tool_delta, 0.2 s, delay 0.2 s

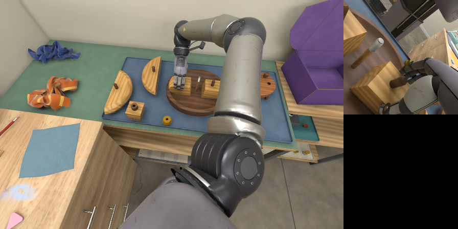R 44 526 463, -1 100 -1, -12 -1 -99, 62, tips 13 2 105, 18 76 106, 3 76 105, -11 76 102. Base. Head -45 61. Camera 607, 0 87 49, 100 0 0

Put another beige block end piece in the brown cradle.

R445483465500507552519t500485497i500515497m500517498r500517498 E500500
